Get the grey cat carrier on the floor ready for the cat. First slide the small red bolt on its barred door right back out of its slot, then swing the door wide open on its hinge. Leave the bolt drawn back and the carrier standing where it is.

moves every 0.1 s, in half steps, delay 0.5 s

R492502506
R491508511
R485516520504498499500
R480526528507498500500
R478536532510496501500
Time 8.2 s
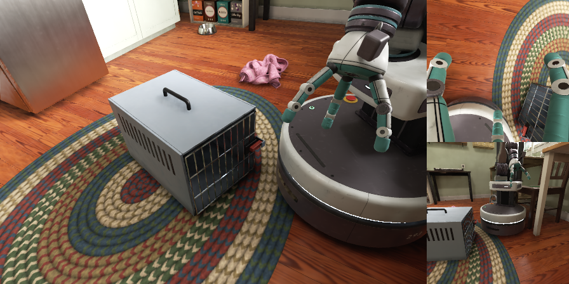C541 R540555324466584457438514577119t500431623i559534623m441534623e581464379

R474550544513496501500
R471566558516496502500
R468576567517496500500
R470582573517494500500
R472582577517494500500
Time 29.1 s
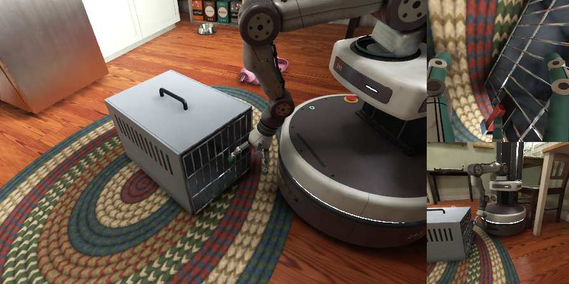C541 R520647402463593502434472570119t500431623i559534623m432539618e523540401

R492522435m542476508
R491524429489498505500
R489524426m541476507
R486524422
R502504503499500498500m541476506
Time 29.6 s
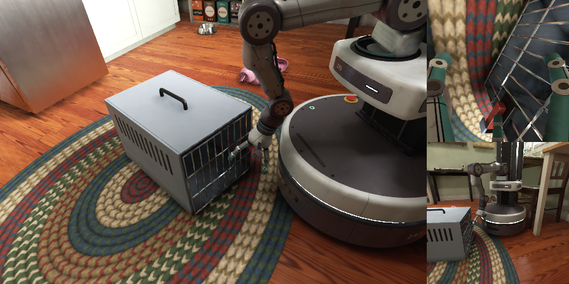C541 R520646402464593502434473570119t500431623i559534623m435538620e523540402

hold
R498512468m523487501
Rm508495501
R494514458m504498501
R495510465495500503500m501499501
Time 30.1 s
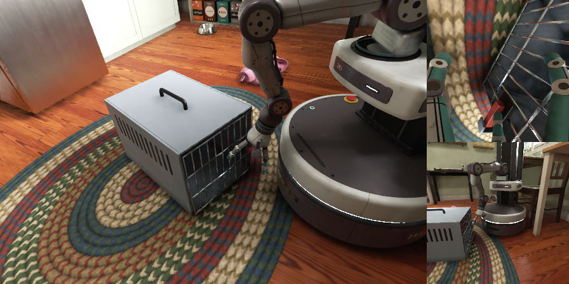C541 R519646402464593502434473570119t500431623i559534623m439535622e523539402

R499500469494502506500m498501500
R502492477494504506500m495503500
R508486494498504504500m490506498
R516488513501502502500m484509496
R520498525m485508495
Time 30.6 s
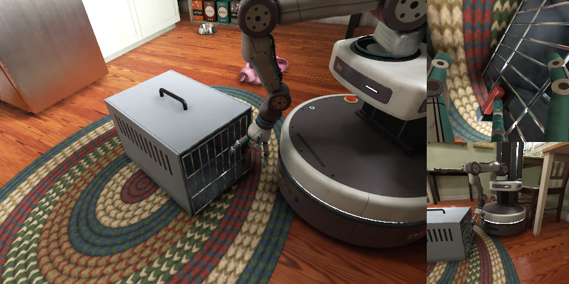C541 R520645407465594504433472569108t500431623i559534623m461522628e523538407

R519508528503502501500
R514512524
R510510518502500499500m497502499
R505508511
hold
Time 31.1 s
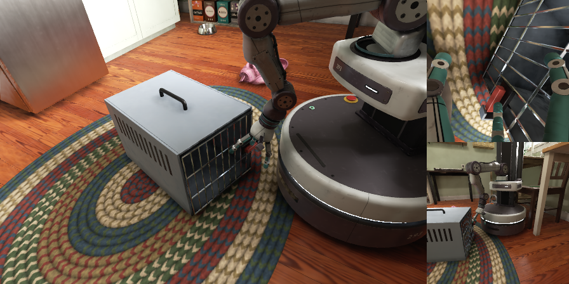C541 R522642406462593504436471571115t500431623i559534623m451528627e523537405

hold
hold
R499508503
R499514503
R501518502
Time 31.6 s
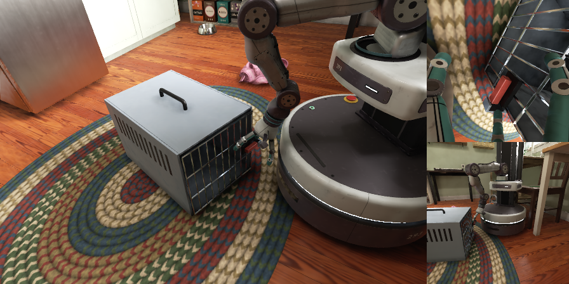C541 R525644410462592506436469571119t500431623i559534623m440534623e524539410

R501516502
R500514500
R496510498498500501500
R496510493m500500499
R492510488497500499500
R492510484497498499500
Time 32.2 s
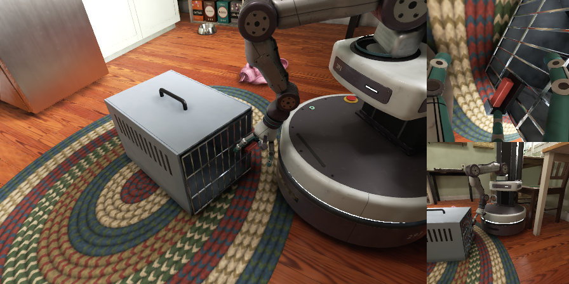C541 R525646410462592506436469571119t500431623i559534623m440535623e524541410

R489506481496498501500m505497502
R488504482m509495504
R486502483m512493507
R491494490m515491508
R495486496m517490509
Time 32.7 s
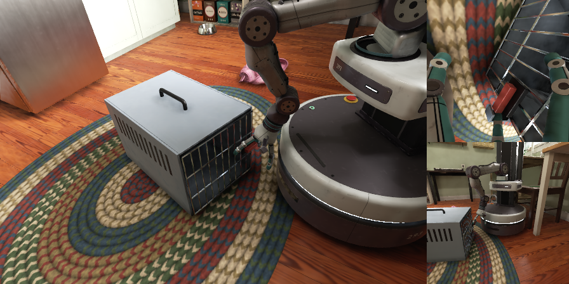C541 R524648408462592506436470571119t500431623i559534623m437537621e524543408

R496478501m518490508
R494476499m516491507
R486482493m515491506
R481494489498498501500m515491505
R487502492m504498501
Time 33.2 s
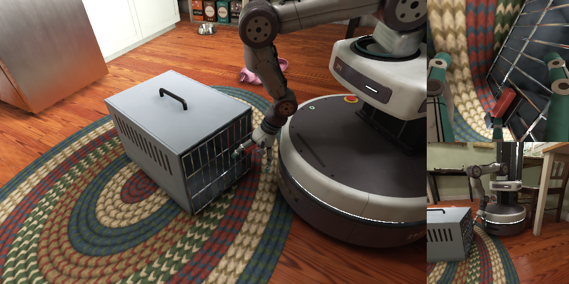C541 R523648406462593504436471571119t500431623i559534623m432539618e523542405

Rm493504498
R498502504500498500500m490506497
Rm493504497
hold
R501502504
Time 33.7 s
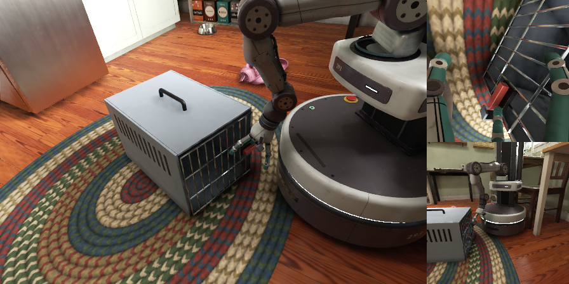C541 R521643404462592503436471571117t500431623i559534623m449529626e523537404

R508502512
R516502520502502499500
R520508525
R517514522502502499500
R511518517
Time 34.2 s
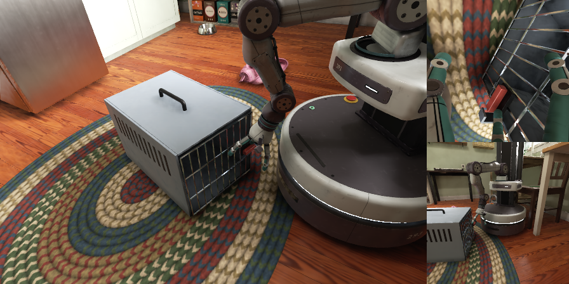C541 R520643404462592503436471571119t500431623i559534623m442534624e523537403

R504518509
R497514499
R493510490498498501500
R492506488
R494506487497498499500
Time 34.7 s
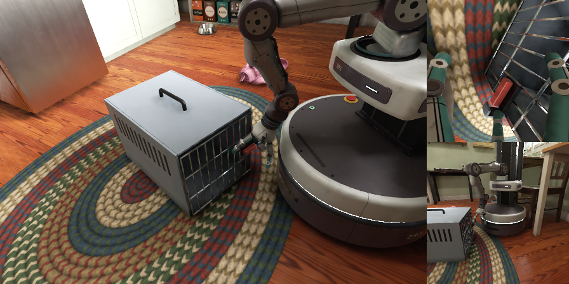C541 R523644407462593505436470571119t500431623i559534623m441534623e523540407

R493506486
R493506486m506496503
R491506487497500502500m509495505
R492506484m512493507
R493506486497498499500m515491508
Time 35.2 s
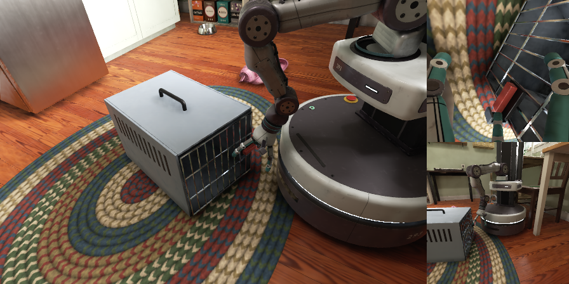C541 R523647406462592504436470571119t500431623i559534623m437536621e523542405

R493504490m519489509
R496496498m521488510
R497488507499500503500m523487510
R494480506m523487509
R493478500m517490506
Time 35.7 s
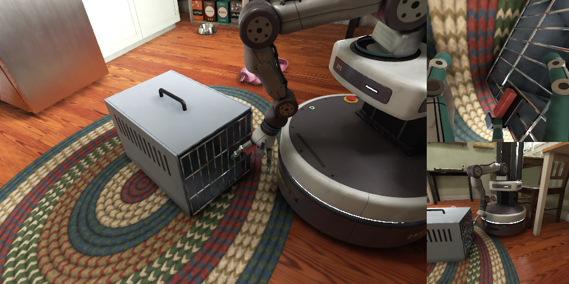C541 R522648403462592503436471571119t500431623i559534623m430540617e523542403

R486488493m505497502
R482500488497498499500m492505497
R487506492m488507496
R494504499m490506496
hold
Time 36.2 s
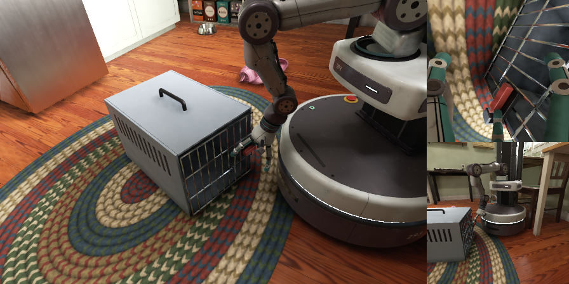C541 R522645405462592504436471571119t500431623i559534623m446531625e523540404

hold
R500508500
R498514497
R498514494497500499500
R498510494
